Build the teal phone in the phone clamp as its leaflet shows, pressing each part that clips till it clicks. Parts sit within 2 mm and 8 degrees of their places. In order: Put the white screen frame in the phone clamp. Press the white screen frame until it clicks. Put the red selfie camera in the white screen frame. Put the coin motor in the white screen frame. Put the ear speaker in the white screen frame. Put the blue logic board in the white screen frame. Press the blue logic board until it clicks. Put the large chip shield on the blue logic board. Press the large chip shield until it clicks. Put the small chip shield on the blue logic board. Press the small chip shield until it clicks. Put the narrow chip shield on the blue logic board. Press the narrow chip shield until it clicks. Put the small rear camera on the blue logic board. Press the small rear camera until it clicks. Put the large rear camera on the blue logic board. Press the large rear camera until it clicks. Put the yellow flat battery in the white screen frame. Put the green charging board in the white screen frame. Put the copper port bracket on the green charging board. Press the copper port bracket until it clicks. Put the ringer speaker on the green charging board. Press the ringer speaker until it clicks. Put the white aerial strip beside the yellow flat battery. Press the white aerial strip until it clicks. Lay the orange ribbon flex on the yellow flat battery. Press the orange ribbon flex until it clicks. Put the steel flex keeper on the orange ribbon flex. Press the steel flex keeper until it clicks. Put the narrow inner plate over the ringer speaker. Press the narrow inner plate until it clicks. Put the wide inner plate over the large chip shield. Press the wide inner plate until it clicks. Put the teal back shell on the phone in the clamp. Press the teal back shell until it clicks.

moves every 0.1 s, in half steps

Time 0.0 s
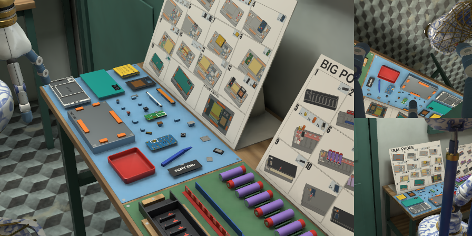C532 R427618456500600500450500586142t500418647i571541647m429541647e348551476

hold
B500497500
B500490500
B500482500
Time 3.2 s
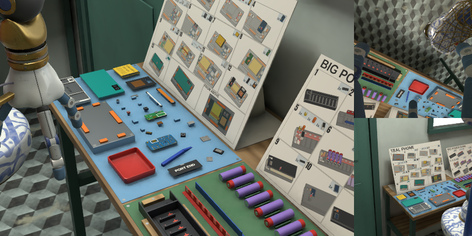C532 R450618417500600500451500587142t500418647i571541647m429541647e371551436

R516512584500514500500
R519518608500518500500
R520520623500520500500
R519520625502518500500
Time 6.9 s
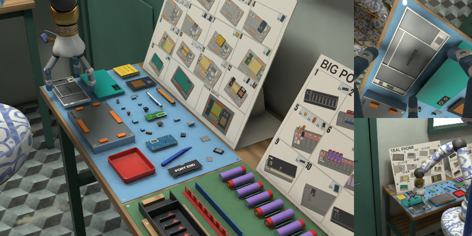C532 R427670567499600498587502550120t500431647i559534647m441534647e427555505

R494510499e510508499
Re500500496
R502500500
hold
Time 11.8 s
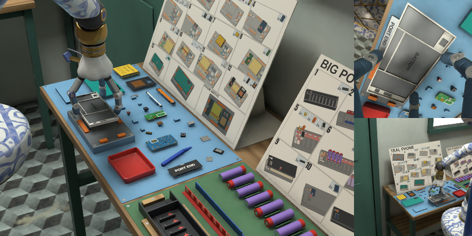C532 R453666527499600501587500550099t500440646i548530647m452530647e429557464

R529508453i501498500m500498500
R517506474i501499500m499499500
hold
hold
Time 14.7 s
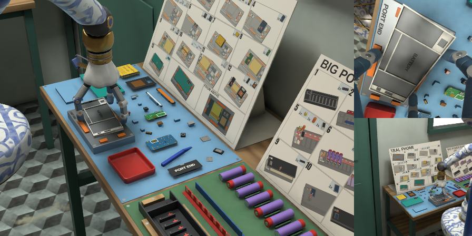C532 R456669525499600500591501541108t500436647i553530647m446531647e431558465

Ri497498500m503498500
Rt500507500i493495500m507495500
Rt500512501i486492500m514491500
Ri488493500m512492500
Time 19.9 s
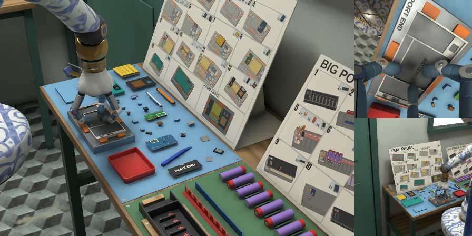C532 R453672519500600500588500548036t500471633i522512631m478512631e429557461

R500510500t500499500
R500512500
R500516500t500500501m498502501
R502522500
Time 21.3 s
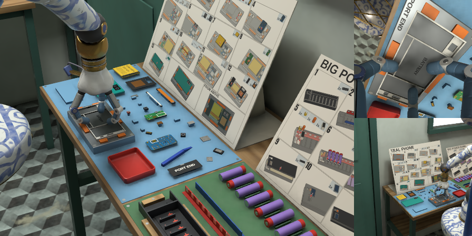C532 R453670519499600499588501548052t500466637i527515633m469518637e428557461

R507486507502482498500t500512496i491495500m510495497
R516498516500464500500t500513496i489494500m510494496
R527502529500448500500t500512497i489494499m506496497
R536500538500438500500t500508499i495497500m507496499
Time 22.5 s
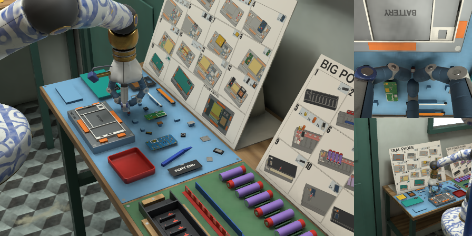C532 R469673537499600499499501600008t500487631i510505631m489506631e447577466

Rt500498502
hold
hold
R500508500502500498500
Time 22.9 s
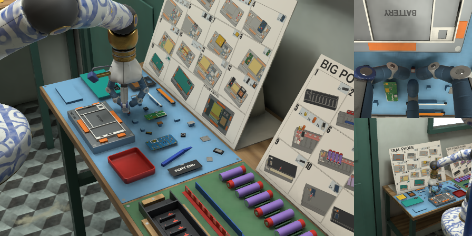C532 R469673537500600500500500600012t500486633i512507632m488507633e447577466

R502516500502498498500
R502516500
R500514500
R500510500
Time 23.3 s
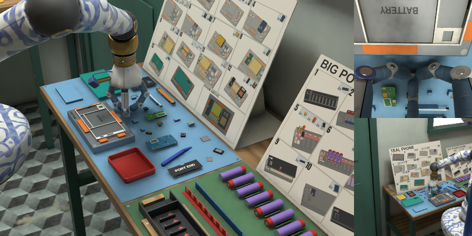C532 R470676537500600500499500600012t500486633i512507632m488507633e448579466

R500506500
hold
hold
Rt500503500i498499501m502499500
Rt500505500i496498501m504498500
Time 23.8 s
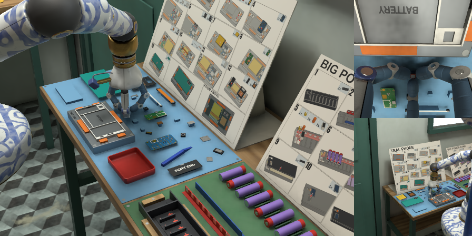C532 R470677537501600500499500600010t500488633i512507633m489507633e448579466

Rt500505500m504497500
Rt500505500i495497500m505497500
Rt500500499i499499499m501500499
Rt500502498i497498497m503498497
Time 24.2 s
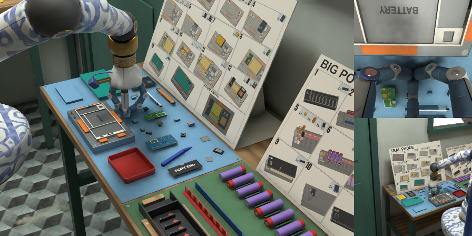C532 R470677537501600501499500600004t500490633i509505633m491505633e448579466

Rt500503496i495497495m505497495
Rt500503498i497498497m503498497
hold
Rm503498498
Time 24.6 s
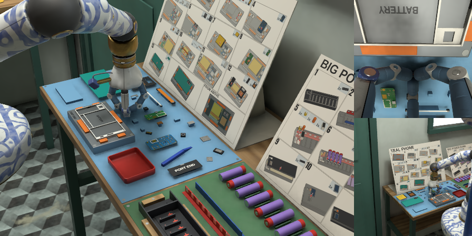C532 R470677537501600500499500600004t500490632i509505633m491505632e448579466

hold
hold
R500492500
R498482496
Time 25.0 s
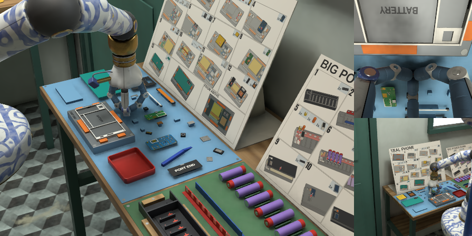C532 R470676537501600500499500600004t500490632i509505632m491505633e448579466

R492470477
R485462454
R472470421500502500500
R462486396i496498498m504497497
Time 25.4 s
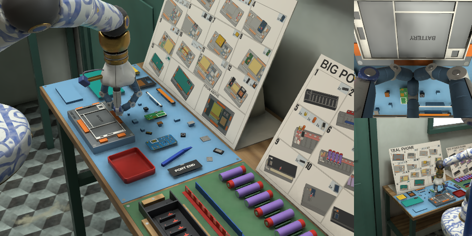C532 R465669524501600501500499600004t500490632i509505632m491505633e441572457

R458498383
R461504389i495498497m505497497
R470504417
R479500446
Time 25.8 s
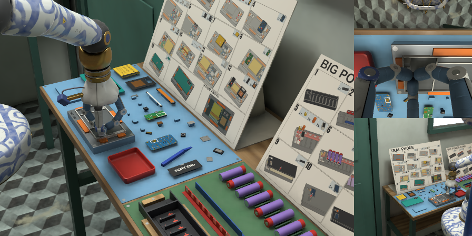C532 R458670503501600501500499600004t500490633i509505633m491505633e426568440

R491498473i496498498m504497497
R497498492i497499498m503498497
hold
R500500500
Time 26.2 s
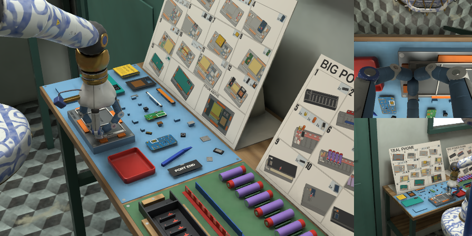C532 R457669501501600500500500600004t500490633i509505633m491505632e423567438

hold
R500506500
R500512500500502502500
R502510500
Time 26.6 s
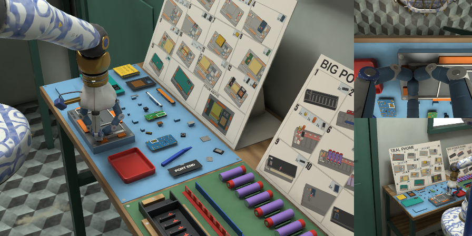C532 R457671501500600500500500600004t500490633i509505633m491505632e424568438

R502506500
R500504500
hold
R500502500
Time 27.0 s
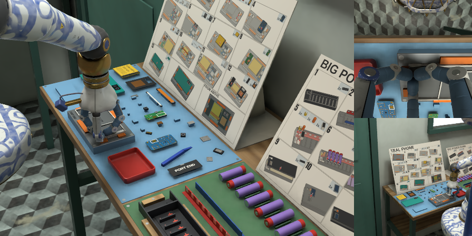C532 R457672501500600500501500600004t500491632i509505633m491505632e425568438

hold
hold
R498500502i496498497m504497497
Rt500503498i495498497m505496497
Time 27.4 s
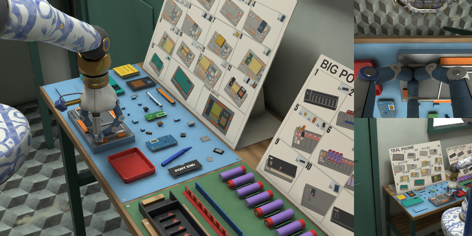C532 R457672501500600500501500600004t500491632i509505633m491505632e425568438

Ri496498497m504497497
R500498500t500502499i497499498m503497498
hold
R500500500
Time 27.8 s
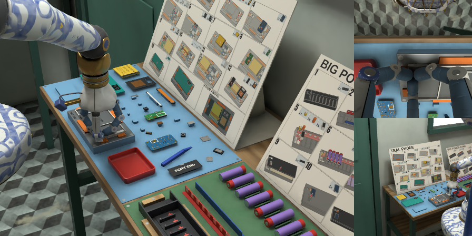C532 R457672501500600500501500600004t500490633i509505633m491505633e425568438

Ri498499499m503498498
Rt500501500i499500500m501500500
Rt500499500i501500500m500501500
Rt500498500i501501500m499501500
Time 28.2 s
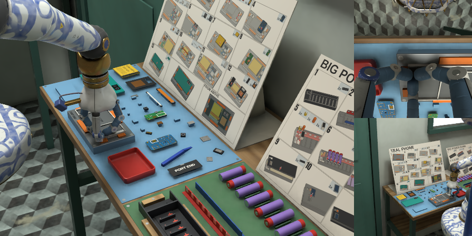C532 R457672501500600500501500600005t500490633i509505633m491505633e425568438

Rt500497500i502501500m498501500
Rt500497500i503502500m497501500
Rt500497500
hold
Rt500499500
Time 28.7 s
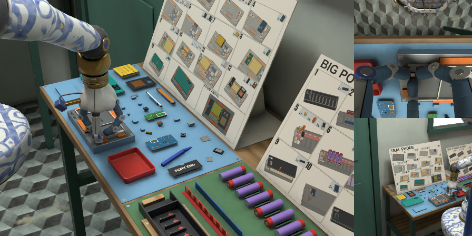C532 R457672501500600500501500600012t500486633i512507633m488507633e425568438

R500496500
R500490500
R500482500
R500478500
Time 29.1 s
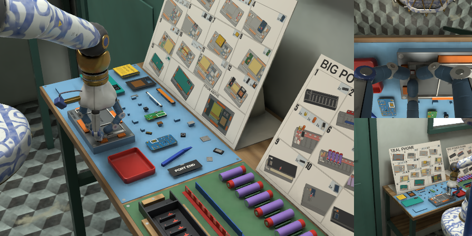C532 R457670501500600500501500600012t500486632i512507633m488507633e424567438

R500484500
hold
hold
hold
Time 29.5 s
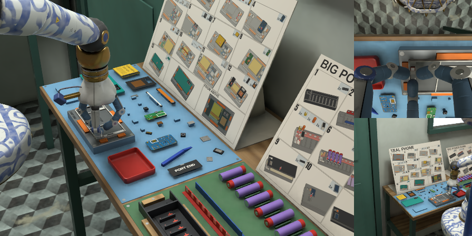C532 R457668501500600500501500600012t500486632i512507633m488507633e423567438

R502502524
R505502553
R507498587e556508558
R509492613e566510579
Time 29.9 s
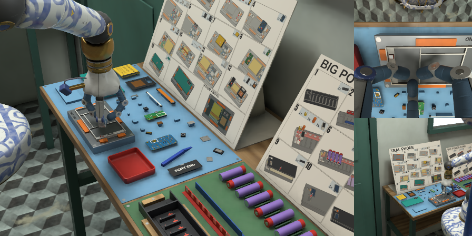C532 R458668512500600500501500600012t500486632i512507633m488507633e430567445

R509494626e567512595
R509500626e560516601
R510504622e552522600
R508510617500498498500e544528597
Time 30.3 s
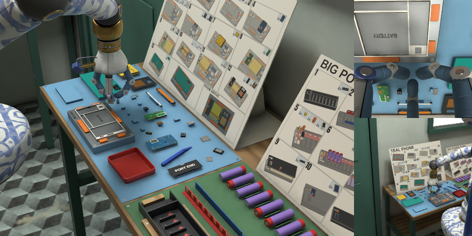C532 R460668542499600499500501600012t500486632i512507633m488507633e444571467

R507522589
R504532557
R503524526
hold
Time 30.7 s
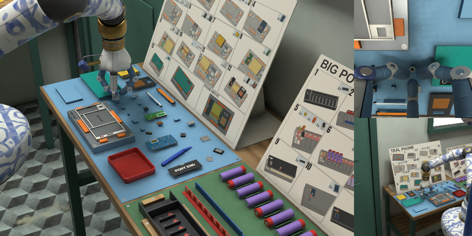C532 R461673553500600499500501600012t500486632i512507633m488507633e449577481

hold
hold
R500508498502502500500
R500516496
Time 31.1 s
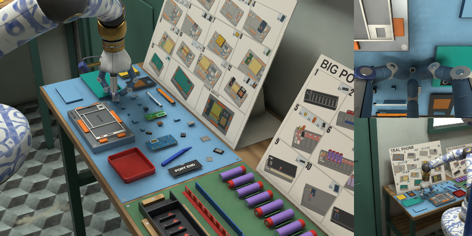C532 R461674553500600500501500600012t500486632i512507633m488507633e449577480

R500516498
R500512500
R500510500
R500506500
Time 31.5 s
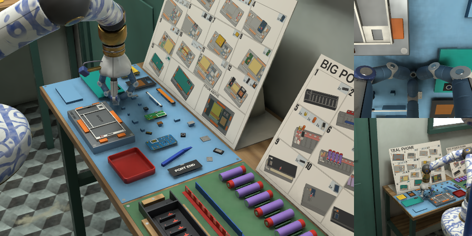C532 R461677553500600500501500600012t500486632i512507633m488507633e450579480

R500502500
hold
Rt500503500i498498500m503499500
Rt500505500i496497500m505498500
Rt500505500i496497500m505498500
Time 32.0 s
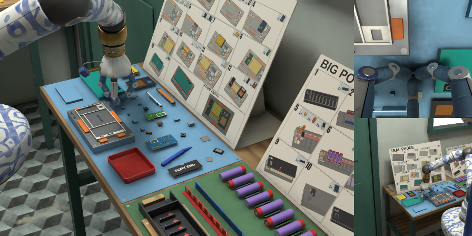C532 R461677553500600500501500600007t500489633i511506633m490506633e450579480

Rt500505500i495497500m505497500
Rt500500499i499500500m501499500
Rt500502498i496498497m503498497
Rt500503497i495497495m505497495
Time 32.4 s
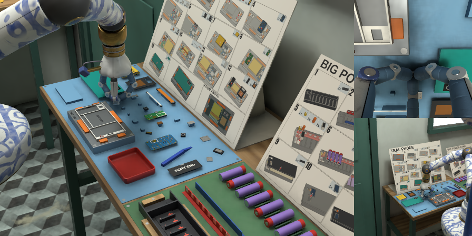C532 R461677553500600500501500600004t500490633i509505633m491505633e450579480

hold
hold
R500492500
R497482494
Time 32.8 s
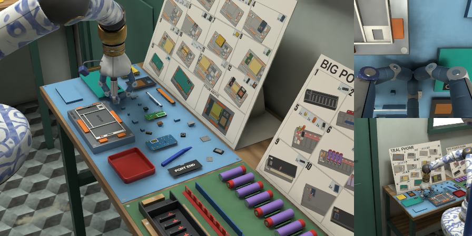C532 R461676553500600500501500600004t500490633i509505633m492505633e450578480

R479470466
R462462438
R457472427
R462488436
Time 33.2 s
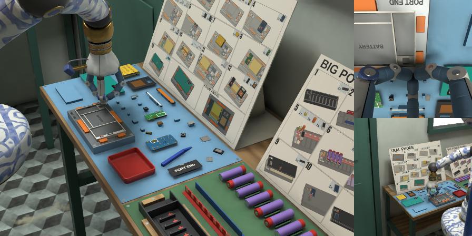C532 R453670540501600501501499600004t500490633i509505633m492505633e444570470

R478496462
R491500487
hold
R500500500
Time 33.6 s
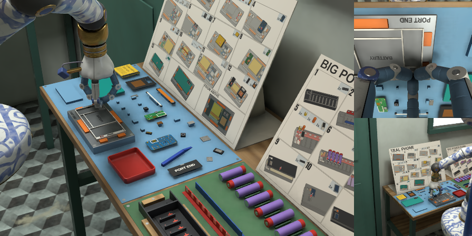C532 R451670537500600500501500600004t500490633i509505633m492505633e441568466

hold
R500504500500498500500
R500508500
R500508500
R500506500
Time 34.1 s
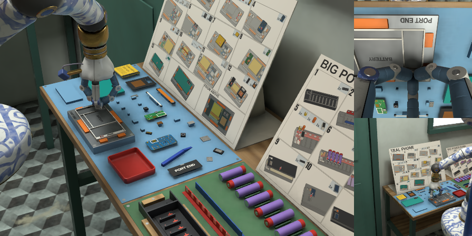C532 R451671537500600500500500600004t500490633i509505633m492505633e442569466

R500504500
R500502500
hold
hold
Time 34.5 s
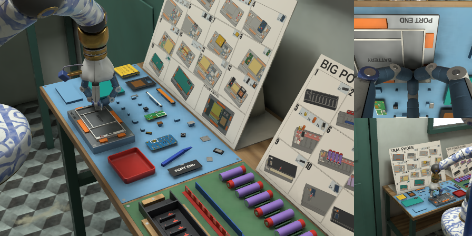C532 R451672537500600500500500600004t500490633i509505633m491505633e442569466

Rt500502499i497498498m503499498
Rt500501500i499500500m501500500
Rt500499500i501501500m499501500
Rt500498500i502501500m498501500
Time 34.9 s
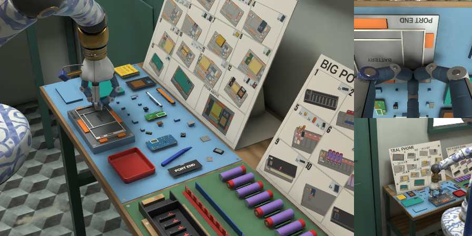C532 R451672537500600500500500600005t500490633i510505633m491505633e442569466

Rt500497500i503501500m497502500
Rt500497500i503501500m497502500
hold
Ri500501500
R500498500
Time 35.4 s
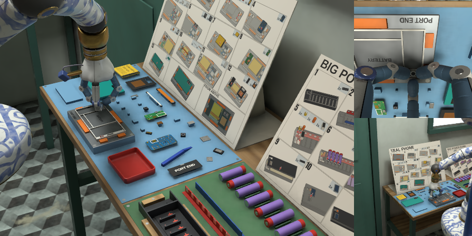C532 R451672537500600500500500600011t500486633i513507633m488507633e442569466

R500494500
R500488500
R500480500
R500480500
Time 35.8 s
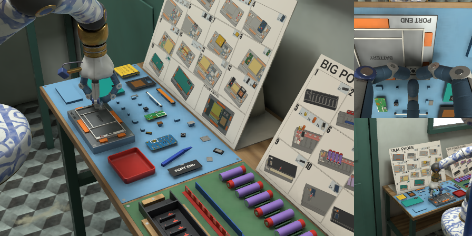C532 R451669537500600500500500600012t500486633i512507633m488507633e441568466

hold
hold
hold
R517502488500512500500
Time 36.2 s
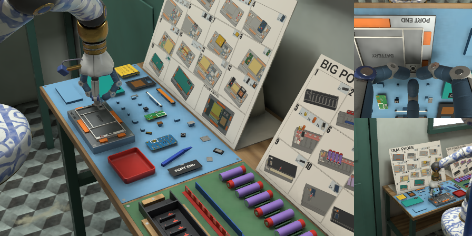C532 R451668537500600500500500600012t500486633i512507633m488507633e440568465

R537502476500526500500
R558498462500538502500
R573496451500544500500
R582496444500546500500
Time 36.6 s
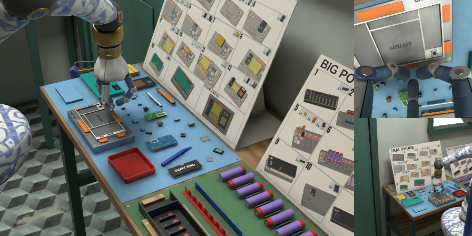C532 R463668529499600500526500597012t500486633i512507633m488507633e439568461

R584498442500546500500
R582504446498546500500
R576510447498544498500
R558528460498538498500
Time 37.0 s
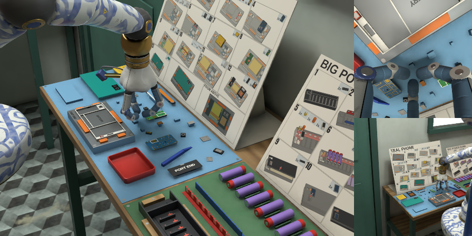C532 R479668519499600500554500584012t500486633i512507633m488507633e440571456

R539542474500530498500
R519530488500518498500
hold
hold
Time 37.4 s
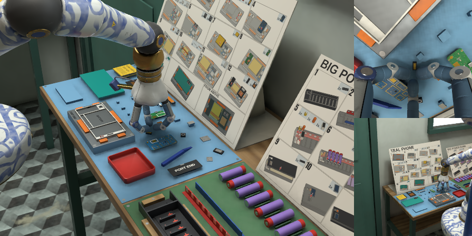C532 R486674514499600501569500573012t500486633i512507633m488507633e442575456

hold
R500508504498500500500
R499516506
R500516504
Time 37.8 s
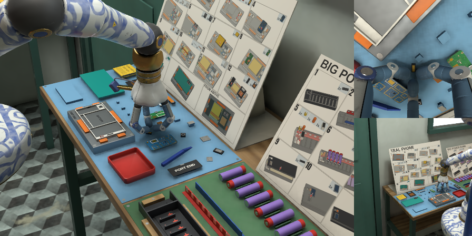C532 R486676514500600500569500573012t500486633i512507633m488507633e443575457

R500512500500502500500
R500510500
R500508502
hold
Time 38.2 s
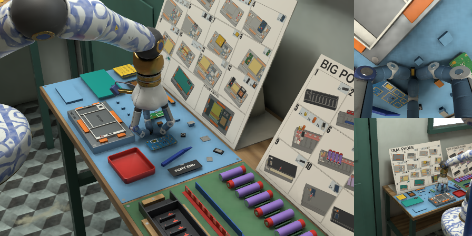C532 R486678514500600500569501572012t500486633i512507633m488507633e444577458

hold
Rt500503500i497498500m503498500
Rt500505500i495497500m505497500
Rt500505500
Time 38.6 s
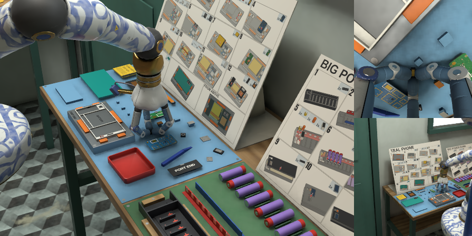C532 R486679515500600500569500572006t500489634i510506634m491505633e444577458

Rt500500499i499499499m505497499
Rt500502499i498498498m501499499
Rt500503498i496497497m502499498
hold
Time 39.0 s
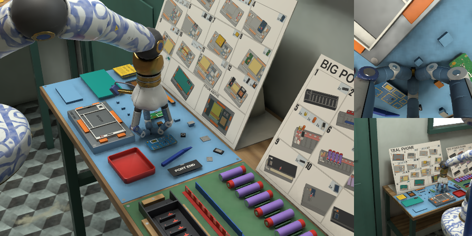C532 R486679515500600500569500572005t500489634i510507634m493504633e444577458

hold
R500492500i497497497m501499499
R496480498500496500500
R485458492500482500500
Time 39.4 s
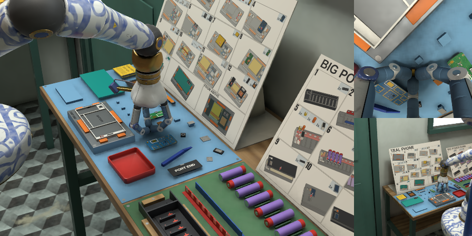C532 R485676514500600500567500574005t500489634i509507634m493504633e443575457

R471442487500464500500
R450456479500450500500
R433482471500442500500
R427500468500440502500
